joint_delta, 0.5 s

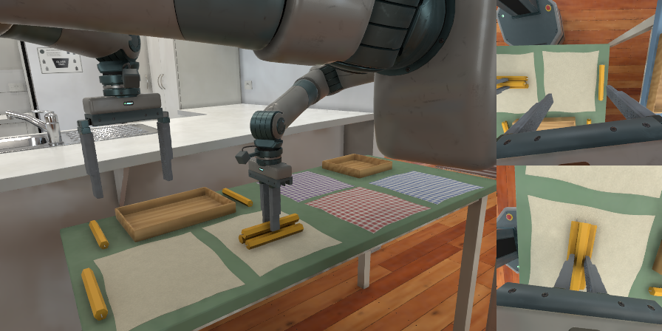R joints 82 7 -110 110 75 -73 25, 438 56 39, 0 0 -100, 99 -15 0, 24. L joints 111 71 -114 125 94 -83 53, 464 388 226, 0 0 -100, 0 100 0, 128. Torso joints 680. Base. Camera -165 616 413, 75 -61 -25, -64 -77 -5

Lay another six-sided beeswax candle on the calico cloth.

R495499496496495503499495
